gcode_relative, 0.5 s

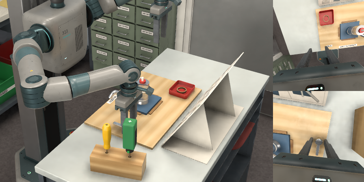R 609 -285 35, 0 0 -100, 0 -100 0, 51. L 500 167 210, 0 0 -100, 1 -100 0, 58. Camera 1344 -1508 1150, -42 72 -55, 86 51 1

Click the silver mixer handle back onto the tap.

T1 G91 G1 X-0.2 Y0.6 Z-1.8 A0.0 B0.0 C0.0 S10.8
